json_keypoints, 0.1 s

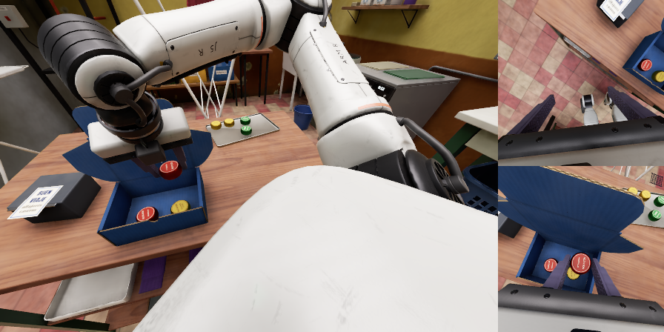R 427 -208 944, 37 -25 -90, -53 -85 1, 51. L 441 155 1000, 0 0 -100, 0 -100 0, 128. Base. Head -57 43. Camera 115 -70 1214, 40 -61 -68, -84 -54 0
{"right": {"points": [382.8, -177.9, 1051.0, 446.2, -177.7, 943.0, 408.1, -237.9, 944.1]}, "left": {"points": [440.7, 154.5, 1120.5, 441.0, 80.6, 1000.4, 440.8, 228.6, 1000.5]}, "base": [0.0, 0.0, 0.000], "head": [-0.999, 0.751]}

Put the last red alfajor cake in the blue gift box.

{"right": {"points": [417.6, -143.5, 1033.6, 483.1, -143.3, 927.0, 445.2, -203.2, 927.2]}, "left": {"points": [440.8, 154.7, 1120.7, 440.9, 80.7, 1000.7, 440.7, 228.7, 1000.7]}}
